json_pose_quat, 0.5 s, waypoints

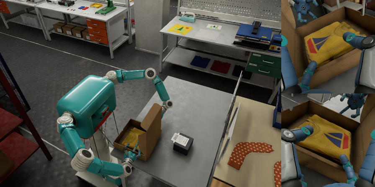R 444 -102 903, -23 95 -23, 89 11 -44, 70, tips 0 -42 123, 96 0 108, 0 42 123, -93 0 111. L 455 162 903, -28 -93 -23, -88 15 45, 70, tips 0 42 123, 96 0 108, 0 -42 123, -96 0 108. Base. Camera 892 -790 2131, -36 66 -66, 89 46 -3
{"right": {"position": [0.444, -0.102, 0.903], "rotation": [0.565, -0.613, -0.488, -0.259], "gripper": 0.070, "thumb": [0.000, -0.042, 0.123], "index": [0.096, 0.000, 0.108], "middle": [0.000, 0.042, 0.123], "ring": [-0.093, 0.000, 0.111]}, "left": {"position": [0.455, 0.162, 0.903], "rotation": [0.573, 0.604, -0.499, 0.240], "gripper": 0.070, "thumb": [0.000, 0.042, 0.123], "index": [0.096, 0.000, 0.108], "middle": [0.000, -0.042, 0.123], "ring": [-0.096, 0.000, 0.108]}, "base": [0.000, 0.000, 0.000]}

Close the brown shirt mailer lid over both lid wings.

{"right": {"position": [0.434, -0.088, 0.907], "ring": [-0.096, 0.000, 0.109]}, "left": {"position": [0.444, 0.137, 0.907], "gripper": 0.071, "index": [0.096, 0.000, 0.109]}}
